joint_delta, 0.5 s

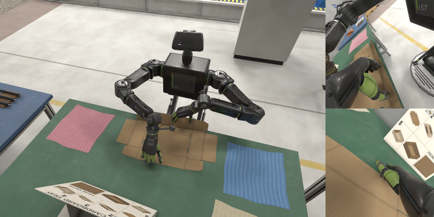R joints 98 19 -97 82 69 -70 63, 587 -29 5, -7 -1 -100, 99 10 -7, 0, tips 65 96 80, 23 80 105, 4 84 111, -13 78 106, -31 69 91. L joints 86 48 -69 126 103 -69 -8, 333 65 55, 0 0 -100, -6 100 0, 76, tips 15 -1 124, 21 -92 125, 4 -93 125, -12 -93 122, -27 -93 108. Torso joints 239. Base. Camera 1122 217 1014, -64 -23 -73, -31 95 -2

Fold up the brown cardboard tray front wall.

R499500500499501500499500t500500499i500500500m500502501r500500500l500500500 L493507498526490508517501t500500500i501500499m500500500r500500500l500499499 B500500500
